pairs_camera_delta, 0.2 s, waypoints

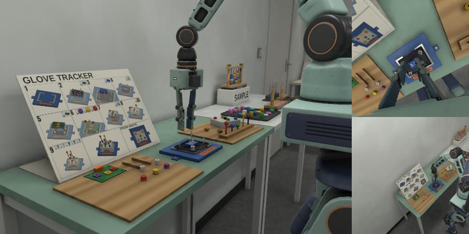R 32 22 986, -2 97 23, 79 -13 60, 26. Base. Camera 1147, 1 -98 -22

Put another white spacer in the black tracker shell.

position x=-31 y=+11 z=-50 rotation rx=+0.0 ry=+2.9 rz=+0.6 | base forward=+0 left=+0 turn_left=+0.0
